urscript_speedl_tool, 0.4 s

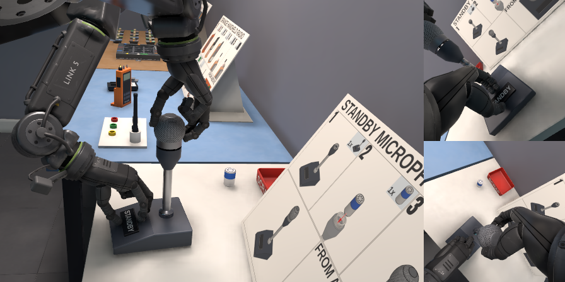R -46 248 621, -41 90 -17, 84 44 33, 45, tips 13 12 104, 20 70 105, 5 69 105, -8 34 48, -18 34 44. L -108 411 603, 26 96 7, -96 27 -12, 27, tips 13 -19 104, 20 -58 105, 5 -58 105, -8 -34 54, -18 -33 49. Base. Camera 448, 3 40 92, 100 -8 0

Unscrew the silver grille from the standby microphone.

speedl(in_tool([0.004, -0.001, -0.001, -0.01, -0.96, -1.97]), a=5) # right
rq_move(160) # right
set_thumb([0.000, 0.000, 0.000]) # right
set_index([0.000, -0.003, 0.001]) # right
set_middle([0.000, 0.000, 0.000]) # right
set_ring([-0.001, 0.003, -0.003]) # right
set_little([-0.001, 0.002, -0.002]) # right
speedl(in_tool([0.000, 0.000, 0.000, 0.00, 0.00, 0.00]), a=5) # left
rq_move(171) # left
set_thumb([0.000, 0.000, 0.000]) # left
set_index([0.000, 0.000, 0.000]) # left
set_middle([0.000, 0.000, 0.000]) # left
set_ring([0.000, 0.000, 0.000]) # left
set_little([0.000, 0.000, 0.000]) # left
set_base([0.000, 0.000, 0.000])
